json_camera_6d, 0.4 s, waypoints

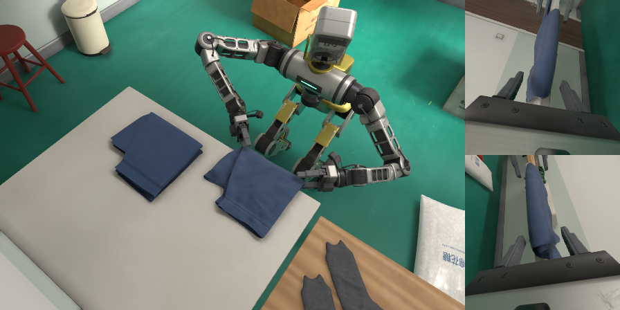R 56 -22 1285, 23 83 -51, -2 -52 -86, 72. L 233 89 1214, -100 6 0, 3 52 85, 74. Base. Camera 1052, 2 -57 -82
{"right": {"position": [0.056, -0.022, 1.285], "rotation": [0.974, -0.205, 0.100, -0.021, -0.518, -0.855], "gripper": 0.072}, "left": {"position": [0.233, 0.089, 1.214], "rotation": [-0.054, -0.853, 0.520, 0.031, 0.519, 0.854], "gripper": 0.074}, "base": [0.000, 0.000, 0.000]}

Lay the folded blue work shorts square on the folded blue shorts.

{"right": {"position": [0.059, -0.012, 1.280], "rotation": [0.974, -0.204, 0.100, -0.021, -0.519, -0.855], "gripper": 0.072}, "left": {"position": [0.222, 0.090, 1.215], "rotation": [-0.059, -0.853, 0.518, 0.032, 0.517, 0.856], "gripper": 0.074}, "base": [0.000, 0.000, 0.000]}
